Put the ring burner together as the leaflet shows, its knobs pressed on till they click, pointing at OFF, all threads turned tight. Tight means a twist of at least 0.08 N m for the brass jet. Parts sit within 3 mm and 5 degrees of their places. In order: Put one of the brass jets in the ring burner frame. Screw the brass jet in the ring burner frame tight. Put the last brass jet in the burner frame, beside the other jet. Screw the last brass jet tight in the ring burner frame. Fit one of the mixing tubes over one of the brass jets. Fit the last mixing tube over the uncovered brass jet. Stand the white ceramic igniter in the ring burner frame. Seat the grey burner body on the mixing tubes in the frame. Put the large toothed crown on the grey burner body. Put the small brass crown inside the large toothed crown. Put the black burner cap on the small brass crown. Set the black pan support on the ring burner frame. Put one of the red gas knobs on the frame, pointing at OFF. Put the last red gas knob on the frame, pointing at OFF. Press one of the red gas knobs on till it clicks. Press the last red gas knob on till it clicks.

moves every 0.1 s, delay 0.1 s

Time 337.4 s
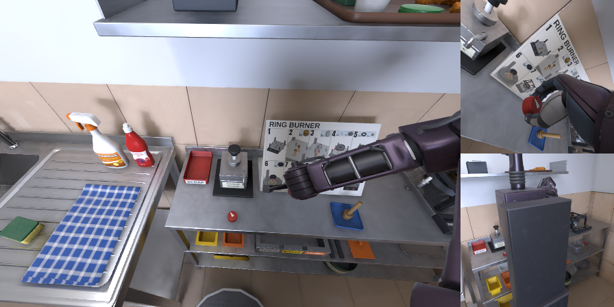C548 R553626323523597493527501596031t513517604i520561605m505561605r491535547l482535543e586541291

R559499487500515499500e539503458
R559500486500515500500e539514451
R558500486500514500500e539523444
R559500486500514499500e536528440
R560500487500515499500t500519495r500501500e527526445
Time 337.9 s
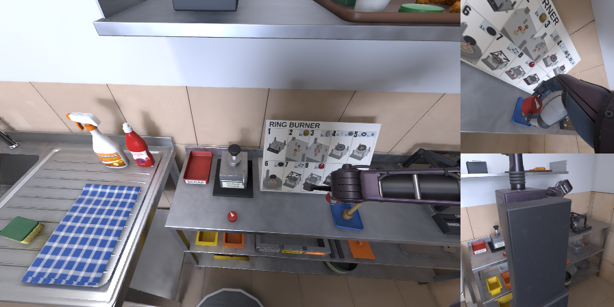C548 R581625316520597488549501587031t513517604i520561605m505561605r491535547l482535543e606545269

R561500487500515499500e521521448
R560502487500515499500e514515456
R559505487500515499500e508512463
R559509487500515499500
R559512487501515500500
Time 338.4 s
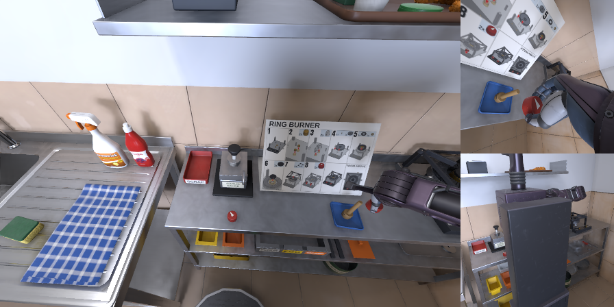C548 R609627310517597483568501573031t512517604i520561605m505561605r491536547l482535543e614554247

R558515487501515500500
R557517487500515499500
R556519488500515499500
R556519489500515499500
R556520488500515499500
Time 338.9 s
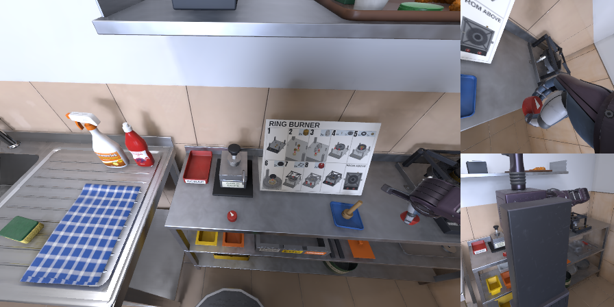C548 R637635304512597479584501554031t512517604i520561605m505561605r491536547l482535543e615557240

R556519488500514499500
R555519488500514499500
R552518489501513500500t502519495
R543514491501511500500
R532510494501509499500
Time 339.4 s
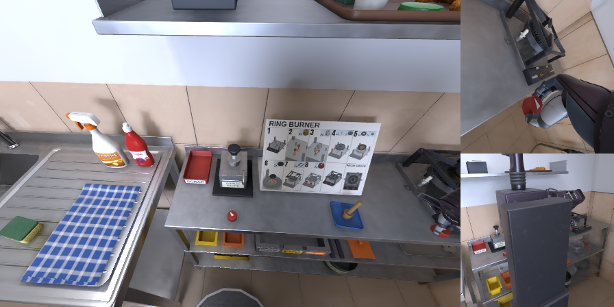C548 R663644297507597477594501533031t512517604i520561605m505561605r491536547l482535543e614560248

R518505497500505499500
R507502499
hold
hold
hold
hold
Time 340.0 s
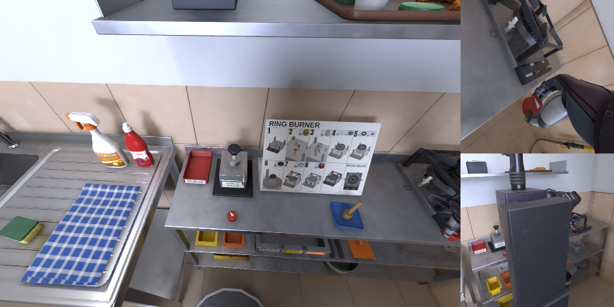C548 R670646296506597477596500527031t513517604i520561605m505561605r491536547l482535543e612564255

hold
R497499499
hold
hold
R498499499500501500500
hold
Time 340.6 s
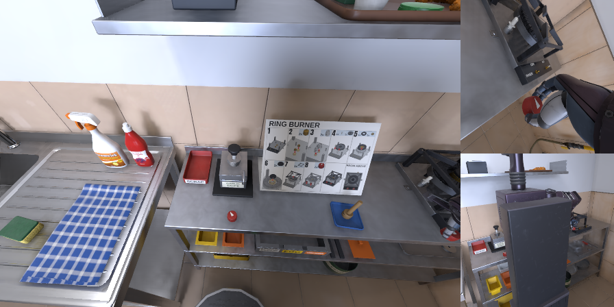C548 R670646296506597477596500528031t513517604i520561605m505561605r491536547l482535543e612564254

hold
B500499500
B502492500
B504483500
R501501500 B507473500
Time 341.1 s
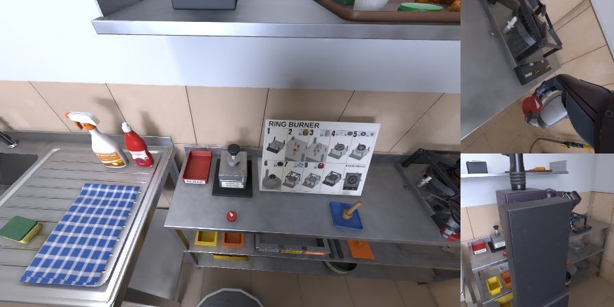C548 R670645296507597477596500527031t513517604i520561605m505561605r491536547l482535543e612564254

B508465500
B510456500
B511451500
B513447500
B513445500
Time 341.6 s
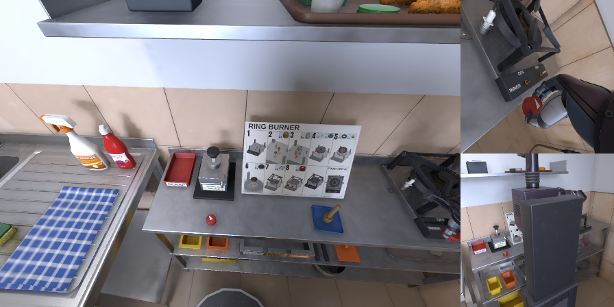C548 R670646296506597477596500527031t513517604i520561605m505561605r491536547l482535543e609564254

B513444500
B512446500
B512447500
B511452500
B510458500
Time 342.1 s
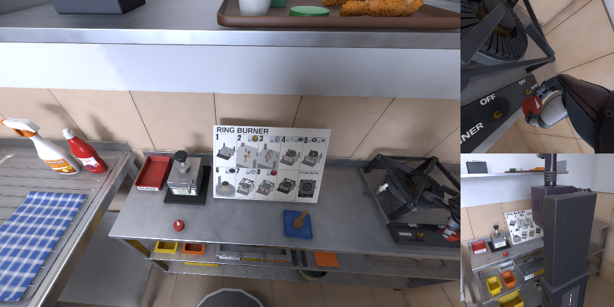C548 R669646296506597477596500527031t513517604i520561605m505561605r491536547l482535543e609564254

B508466500
B506474500
B504483500
hold
hold
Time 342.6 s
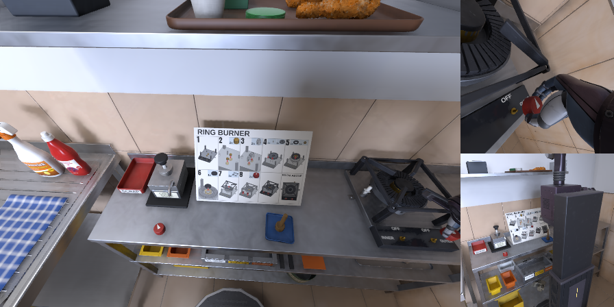C548 R669646296506597477596500527031t513517604i520561605m505561605r491536547l482535543e611563254

hold
hold
hold
hold
hold
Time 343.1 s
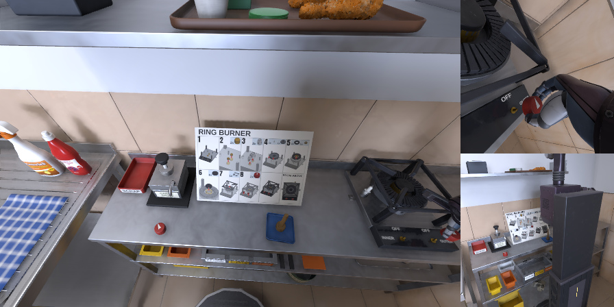C548 R670646296506597477596500527031t513517604i520561605m505561605r491536547l482535543e612564254

hold
hold
hold
hold
R497507499
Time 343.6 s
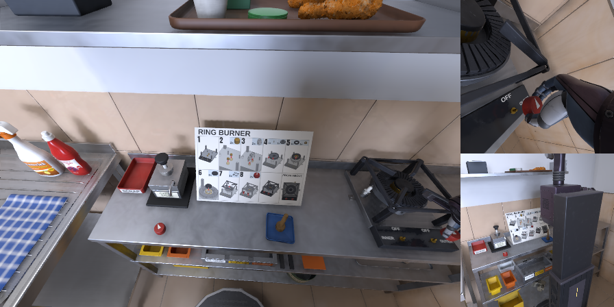C548 R670646296506597477596500527031t513517604i520561605m505561605r491536547l482535543e612564254

R496514499
R495518499e496515505
R496516499t503519495m500489496
R498510499
hold
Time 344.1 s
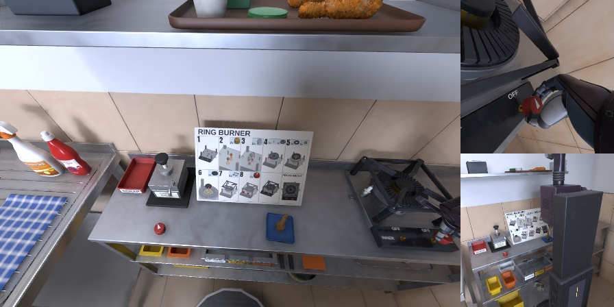C548 R669653296506597477596500527031t514517604i520561605m505561605r491536547l482535543e610568256

hold
hold
hold
Rt500519496m500490497
hold
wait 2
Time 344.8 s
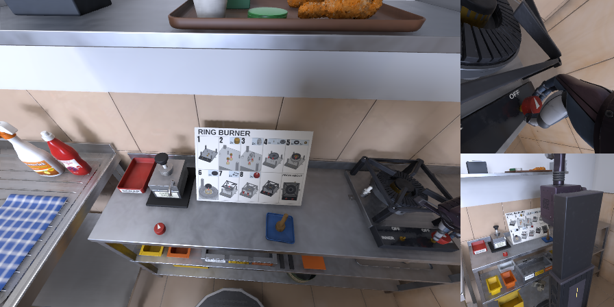C548 R669653296506597477596500527031t514517605i520561605m505561605r491536547l482535543e610569257

hold
hold
R499499499
hold
R499498499
Rt500520495
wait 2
R498505500499499500500
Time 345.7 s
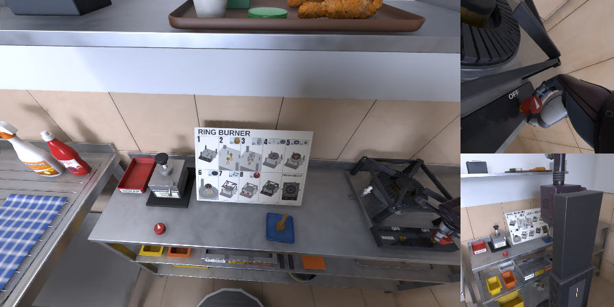C548 R669653296506597477596500527031t513517605i520561605m505561605r491536547l482535543e610569257

R498510499498498500500
R498513499
R498512499
hold
hold
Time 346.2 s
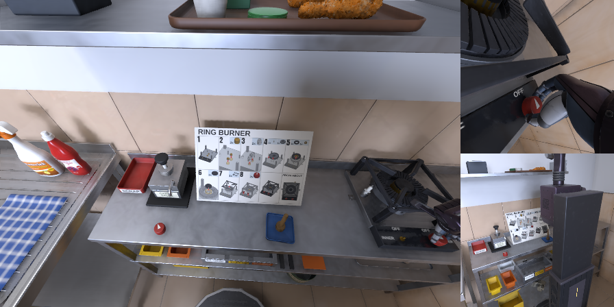C548 R669657296506597475596501528031t513517605i520560605m505561605r491536547l482535543e609572259

R499500499
hold
hold
hold
Rt500510498i499495499m500495498
Rt500501500i500500501m500499500
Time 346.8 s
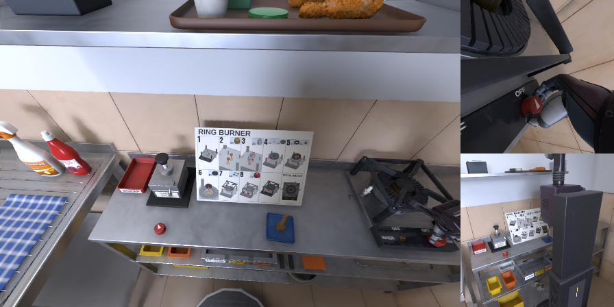C548 R669658296507597475596501528031t513517605i520560605m505561605r491536547l482535543e608573259

Rt500498500i500502500m500502500
Rt500496500i500504500m500504500
Rt500492499i500509499m500509500r500500501l500500501
Rr500499504l500499503
R498498500t500496500i500505500m500504501r500499503
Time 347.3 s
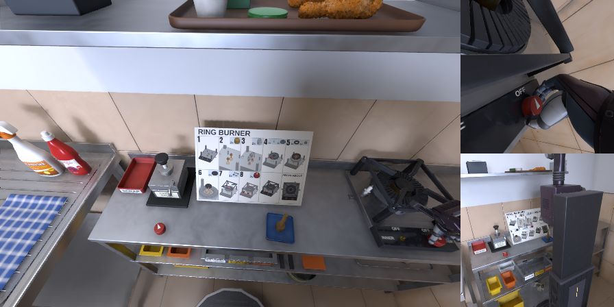C548 R669658296506597475596501528040t513512605i520565605m506565605r491536547l482535543e608573259

Ri500501500r500499505l501499504
Rr500499504
Rt500501500r500499504l501499503
Rr500500502l500499502
R499498499
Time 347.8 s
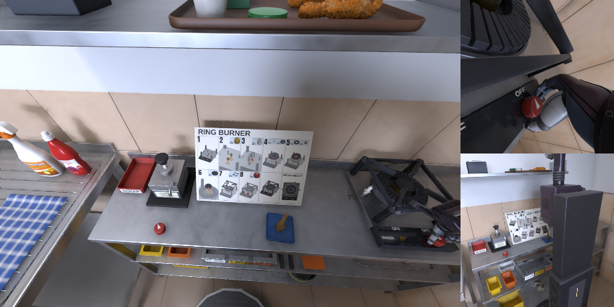C548 R669658296506597475596501528048t513508604i520570605m506569606r492534554l482533549e608573259

R498494499r500500501l500500501
R498488500
R498484500
R499484499
R498488499
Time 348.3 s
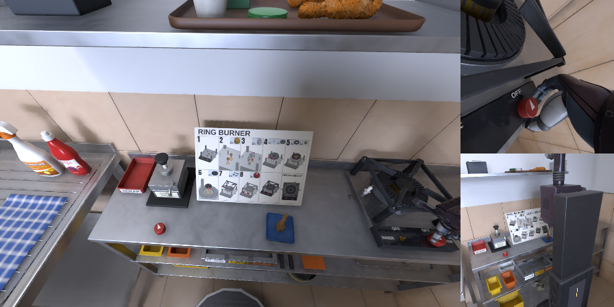C548 R669654296507597475596501528048t513509604i520570605m506569606r492534556l482533550e609570258

hold
R498497500
hold
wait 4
R486494500500497500500
R473488500502494501500m500501499
